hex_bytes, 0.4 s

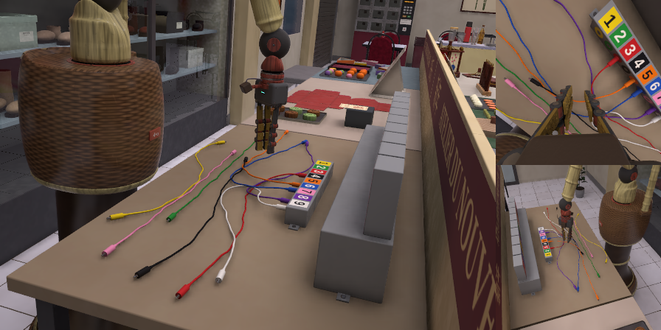R 80 391 1272, 1 100 -1, 53 -1 -85, 26. Base. Camera 486, 2 34 94, 100 -7 0

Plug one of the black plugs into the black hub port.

86949E80680380C1DECE5800800800
